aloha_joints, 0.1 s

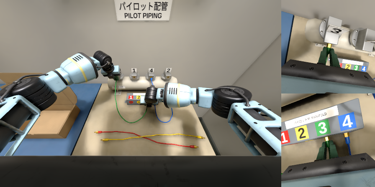R joints 90 17 -103 83 55 -62 -101, 544 -47 48, 39 6 -92, 1 -100 -6, 12. L joints 95 24 -82 61 -109 68 39, 679 180 184, 39 -10 -91, -1 -99 10, 12. Torso joints 488. Base. Head 0 47. Camera 123 0 611, 69 0 -73, 0 -100 0
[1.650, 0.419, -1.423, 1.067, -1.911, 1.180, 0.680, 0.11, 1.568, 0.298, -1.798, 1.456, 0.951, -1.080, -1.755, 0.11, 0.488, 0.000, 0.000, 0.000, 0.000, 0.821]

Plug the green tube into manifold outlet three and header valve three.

[1.657, 0.415, -1.418, 1.056, -1.918, 1.169, 0.675, 0.00, 1.560, 0.278, -1.794, 1.383, 0.934, -1.037, -1.785, 0.00, 0.488, 0.000, 0.000, 0.000, -0.001, 0.821]
